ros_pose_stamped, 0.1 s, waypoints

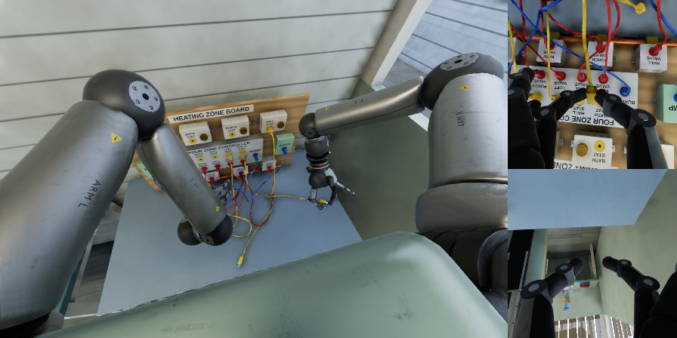R 328 -347 187, -57 -14 -81, 13 -99 8, 25, tips 0 -22 145, 23 102 129, 0 21 146, -23 103 129. L 480 70 210, 81 -10 -58, 11 99 -2, 6, tips 0 11 144, 23 -78 145, 0 -13 146, -23 -78 145. Base. Camera 127 -20 775, 58 -14 -80, -24 -97 0
right_pose: {position: {x: 0.3283, y: -0.3467, z: 0.1866}, orientation: {x: 0.950, y: 0.049, z: -0.302, w: 0.056}}
right_gripper: {position: 0.0250}
right_thumb: {thumb_x: 0.0000, thumb_y: -0.0218, thumb_z: 0.1448}
right_index: {index_x: 0.0230, index_y: 0.1024, index_z: 0.1291}
right_middle: {middle_x: 0.0000, middle_y: 0.0209, middle_z: 0.1463}
right_ring: {ring_x: -0.0230, ring_y: 0.1026, ring_z: 0.1292}
left_pose: {position: {x: 0.4800, y: 0.0698, z: 0.2101}, orientation: {x: 0.042, y: 0.887, z: -0.034, w: 0.458}}
left_gripper: {position: 0.0063}
left_thumb: {thumb_x: 0.0000, thumb_y: 0.0114, thumb_z: 0.1436}
left_index: {index_x: 0.0230, index_y: -0.0782, index_z: 0.1451}
left_middle: {middle_x: 0.0000, middle_y: -0.0127, middle_z: 0.1465}
left_ring: {ring_x: -0.0230, ring_y: -0.0779, ring_z: 0.1447}
base: {forward: 0.0000, left: 0.0000, turn_left: 0.000}

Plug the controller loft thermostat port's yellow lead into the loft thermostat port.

right_pose: {position: {x: 0.3283, y: -0.3471, z: 0.1864}, orientation: {x: 0.951, y: 0.043, z: -0.300, w: 0.054}}
right_gripper: {position: 0.0249}
right_thumb: {thumb_x: 0.0000, thumb_y: -0.0223, thumb_z: 0.1444}
right_index: {index_x: 0.0230, index_y: 0.1012, index_z: 0.1303}
right_middle: {middle_x: 0.0000, middle_y: 0.0207, middle_z: 0.1463}
right_ring: {ring_x: -0.0230, ring_y: 0.1026, ring_z: 0.1293}
left_pose: {position: {x: 0.4848, y: 0.0892, z: 0.2301}, orientation: {x: 0.043, y: 0.890, z: -0.032, w: 0.453}}
left_gripper: {position: 0.0000}
left_thumb: {thumb_x: 0.0000, thumb_y: -0.0242, thumb_z: 0.1179}
left_index: {index_x: 0.0230, index_y: -0.0784, index_z: 0.1451}
left_middle: {middle_x: 0.0000, middle_y: 0.0396, middle_z: 0.1004}
left_ring: {ring_x: -0.0230, ring_y: -0.0776, ring_z: 0.1449}
base: {forward: -0.0001, left: 0.0000, turn_left: 0.000}
